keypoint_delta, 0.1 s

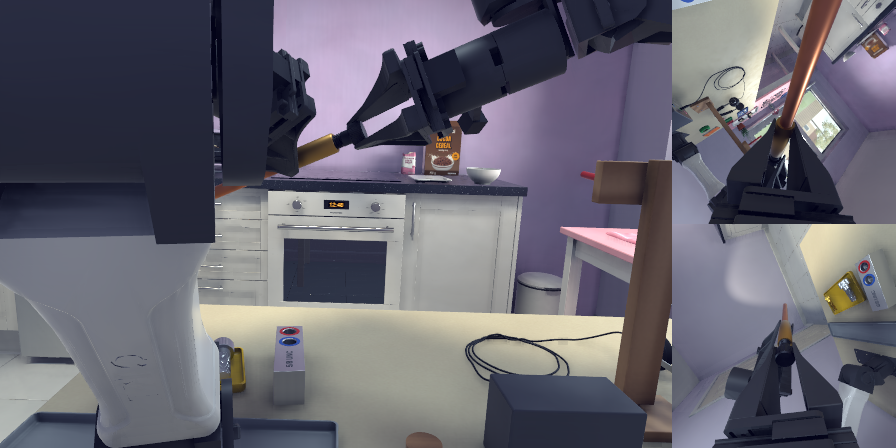R 27 -5 505, -89 39 23, 34 91 -23, 23. L -54 28 518, 66 40 63, -17 -74 65, 21. Camera 288, 1 19 98, 100 -3 0

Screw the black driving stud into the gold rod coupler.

R501501498509514510492488491 L501500500501507493498492506
